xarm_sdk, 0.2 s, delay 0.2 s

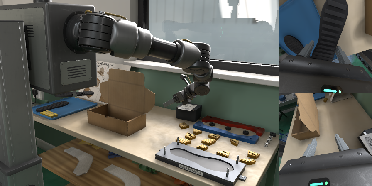R 636 -143 945, -6 82 -57, 100 7 -1, 60. L 464 440 928, 0 0 -100, -56 -83 0, 73. Base. Camera -444 -859 1346, 73 63 -26, 65 -76 1
right.set_servo_cartesian([636.3, -142.7, 944.6, -178.6, -55.0, 92.8])
right.set_gripper_position(466)
left.set_servo_cartesian([464.2, 439.8, 927.6, -180.0, -0.1, -33.8])
left.set_gripper_position(565)
base.move(0.0, 0.0, 0.0)

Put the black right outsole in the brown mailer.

right.set_servo_cartesian([636.1, -142.8, 944.7, -178.6, -55.0, 92.8])
left.set_servo_cartesian([452.0, 417.0, 929.2, -180.0, -0.2, -51.6])
left.set_gripper_position(370)
